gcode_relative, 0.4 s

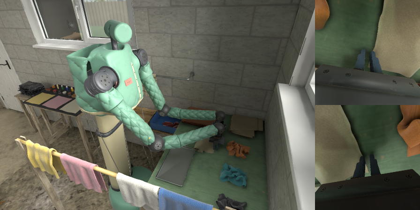R 754 182 816, 0 0 -100, 100 0 0, 14. L 743 350 816, 0 0 -100, -100 0 0, 14. Base. Camera 836 -1029 1974, -37 77 -53, 92 40 -6

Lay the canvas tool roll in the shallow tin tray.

T1 G91 G1 X8.5 Y-0.4 Z4.3
T2 G91 G1 X8.6 Y0.0 Z4.4
